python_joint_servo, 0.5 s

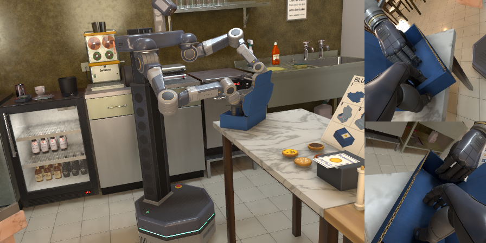R joints 30 57 -79 80 79 -65 -42, 484 -12 837, 1 0 -100, 12 99 0, 56, tips 15 12 125, 21 84 125, 4 84 125, -13 83 121, -27 85 109. L joints 33 101 -130 75 -24 47 89, 496 140 858, 2 5 -100, 9 99 5, 4, tips 16 -40 123, 22 -59 124, 4 -59 122, -13 -59 120, -27 -65 108. Torso joints 558. Base. Camera 1130 -1537 1335, -53 80 -28, 85 53 -8
right.servo_j([0.528, 0.992, -1.371, 1.405, 1.375, -1.134, -0.731])
right.gripper.move(0.056)
right.move_thumb(0.015, 0.012, 0.125)
right.move_index(0.021, 0.084, 0.125)
right.move_middle(0.004, 0.084, 0.125)
right.move_ring(-0.013, 0.083, 0.121)
right.move_little(-0.027, 0.085, 0.109)
left.servo_j([0.570, 1.755, -2.264, 1.311, -0.413, 0.829, 1.551])
left.gripper.move(0.004)
left.move_thumb(0.016, -0.040, 0.123)
left.move_index(0.022, -0.059, 0.124)
left.move_middle(0.004, -0.059, 0.122)
left.move_ring(-0.013, -0.059, 0.120)
left.move_little(-0.027, -0.065, 0.108)
torso.move(0.558)
base.move(0.000, 0.000, 0.000)

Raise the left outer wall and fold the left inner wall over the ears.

right.servo_j([0.532, 0.975, -1.379, 1.390, 1.375, -1.126, -0.753])
right.gripper.move(0.063)
right.move_thumb(0.016, 0.007, 0.124)
right.move_index(0.021, 0.082, 0.125)
right.move_middle(0.004, 0.087, 0.126)
left.servo_j([0.614, 1.701, -2.221, 1.285, -0.384, 0.865, 1.490])
left.gripper.move(0.000)
left.move_thumb(0.019, -0.069, 0.108)
left.move_index(0.021, -0.047, 0.120)
left.move_middle(0.004, -0.055, 0.120)
left.move_ring(-0.012, -0.056, 0.119)
left.move_little(-0.027, -0.065, 0.109)
torso.move(0.557)
